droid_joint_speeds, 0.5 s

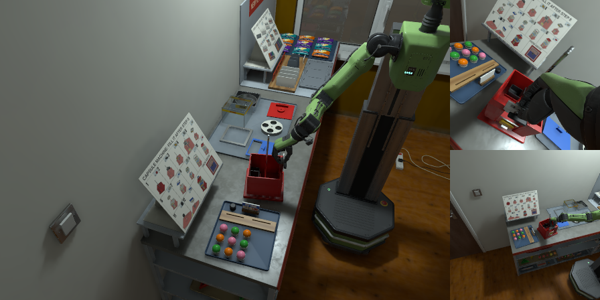R joints 18 33 90 -94 72, 511 -458 188, 5 6 -100, 22 -97 -5, 8, tips 15 33 124, 22 57 125, 8 57 125, -10 43 56. Torso joints 845. Base. Camera 1575 -307 1210, -69 -28 -67, -36 93 -2

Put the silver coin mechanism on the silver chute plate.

[0.00, 0.00, 0.00, -0.01, 0.00, 1.00, 0.000, 0.000, 0.000, 0.000, 0.000, 0.000, 0.000, 0.000, 0.000, 0.000, 0.000, 0.000, -0.016, 0.000, 0.000, 0.000]
